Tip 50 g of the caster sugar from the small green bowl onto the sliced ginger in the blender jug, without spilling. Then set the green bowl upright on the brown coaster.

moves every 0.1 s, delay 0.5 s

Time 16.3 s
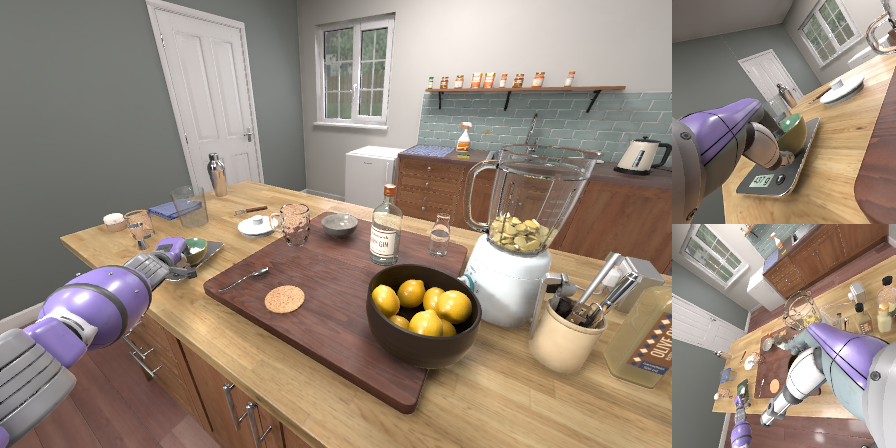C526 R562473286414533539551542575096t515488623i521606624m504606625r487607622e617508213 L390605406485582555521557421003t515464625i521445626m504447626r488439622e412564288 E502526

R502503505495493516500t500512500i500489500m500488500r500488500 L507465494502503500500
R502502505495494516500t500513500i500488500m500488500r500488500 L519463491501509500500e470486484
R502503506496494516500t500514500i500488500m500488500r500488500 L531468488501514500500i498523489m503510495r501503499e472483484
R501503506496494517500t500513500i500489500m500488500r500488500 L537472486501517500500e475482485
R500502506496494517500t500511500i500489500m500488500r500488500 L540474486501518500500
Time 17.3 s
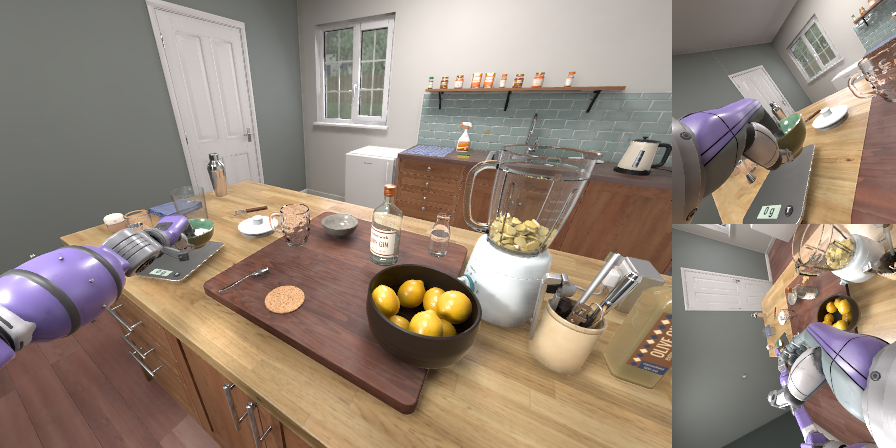C526 R564474291403480513496568573050t515515624i521579625m504580625r488580622e622526221 L402586401495581559507559420000t516463624i521448626m504450625r488443621e397558279 E502526

R498501507495496517500t500499500i500501500m500499500 L539474487501518500500
R498502507495496518500 L540473487501519500500
R498501507495496518500 L540474487501519499500
R497501507494496518500 L542474487501519499500
R496500506494496517500 L540475487500518500500
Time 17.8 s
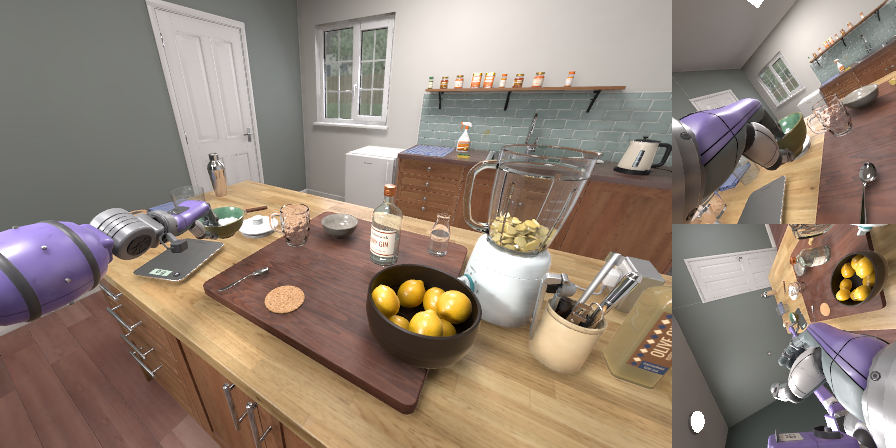C526 R564474294413452507467569565034t515523624i521571625m504573625r488572622e623535223 L423574394514581557481559421000t516463624i522448626m504450625r488443621e390546276 E502526

R496500506495496517500 L540475488500518500500
R497499506495496518500e499509502 L540475488501518499500e514497514
R496499507494496518500e499509502 L542475487501518499500
R496500507494496517500 L541476488501516499500
R495499507494496517500 L543477490500514499500
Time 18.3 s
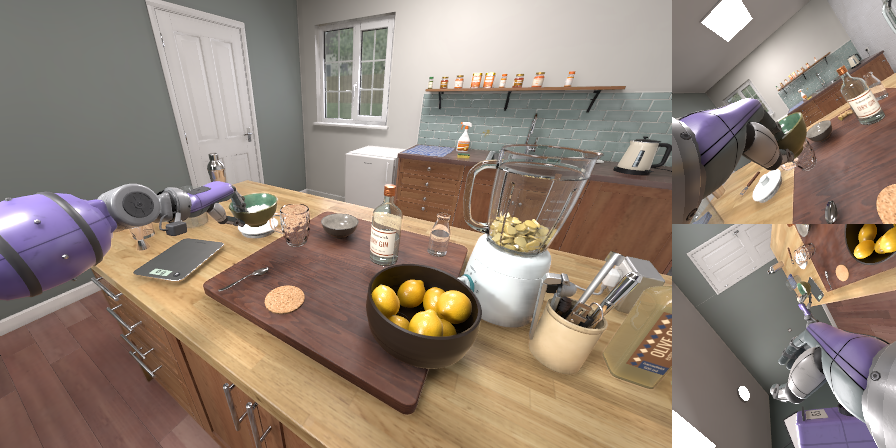C526 R564473298432427507442559555034t515522624i521571625m504572625r488572622e623543225 L445561386532580550457560432000t516463624i522448626m504450625r488443621e392543278 E502526

R495499507494496518500 L545481492500511500500
R495498507494496518500 L545484495500507500500
R495498507494496518500 L540489497e517490511
R495498507494496517500 L529493499
R494498506495497517500 L519495499501499499500
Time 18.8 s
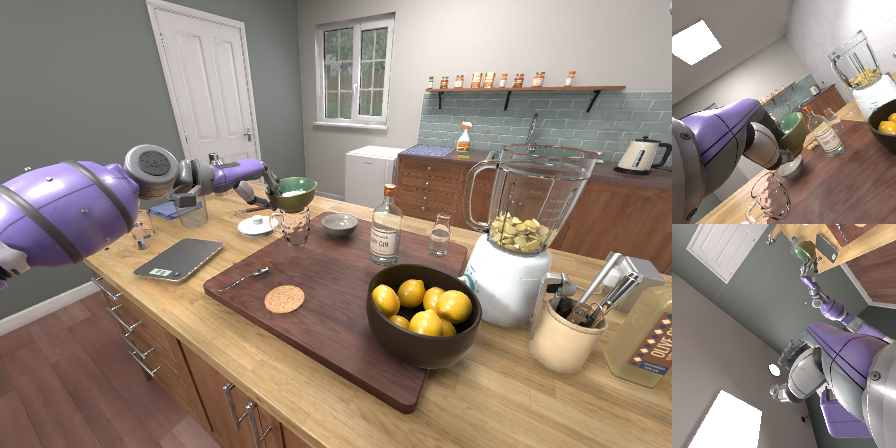C526 R563472301455411510423544546034t515522624i521571625m504572625r488572622e622549227 L465549380545580539439560448000t516463624i522449626m504450625r488443621e399541285 E502526

R496498505496498513500 L509497499
R497499503497498509500
R498499501498498505500
hold
R500500500
